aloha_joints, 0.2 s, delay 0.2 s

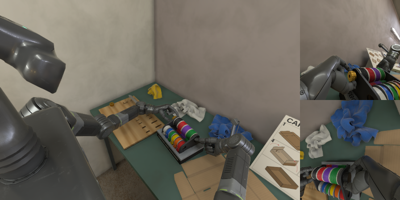R joints 49 6 -32 53 63 -75 67, 564 21 97, -33 88 -35, 60 -9 -80, 19, tips 14 22 125, 15 67 125, 6 45 63, -10 42 56, -22 41 51. L joints 33 20 -1 43 113 -67 -58, 585 219 98, 15 -90 -42, -82 12 -56, 18, tips 15 -23 124, 14 -69 126, 7 -45 62, -10 -43 56, -22 -42 51. Torso joints 379. Base. Camera 71 -235 741, 48 64 -60, 79 -61 -3
[0.576, 0.351, -0.022, 0.755, 1.980, -1.164, -1.007, 0.19, 0.015, -0.023, 0.124, 0.014, -0.069, 0.126, 0.007, -0.045, 0.062, -0.010, -0.043, 0.056, -0.022, -0.042, 0.051, 0.848, 0.104, -0.555, 0.923, 1.099, -1.311, 1.163, 0.20, 0.014, 0.022, 0.125, 0.015, 0.067, 0.125, 0.006, 0.045, 0.063, -0.010, 0.042, 0.056, -0.022, 0.041, 0.051, 0.379, 0.000, 0.000, 0.000]

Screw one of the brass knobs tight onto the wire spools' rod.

[0.720, 0.486, -0.357, 0.839, 1.691, -1.127, -0.129, 0.26, 0.015, -0.019, 0.124, 0.014, -0.074, 0.125, 0.007, -0.043, 0.068, -0.010, -0.042, 0.060, -0.021, -0.041, 0.055, 0.553, 0.246, -0.647, 1.440, 0.698, -0.773, 1.090, 0.26, 0.013, 0.018, 0.124, 0.015, 0.071, 0.125, 0.006, 0.045, 0.063, -0.010, 0.042, 0.056, -0.021, 0.041, 0.051, 0.379, 0.000, 0.000, 0.000]
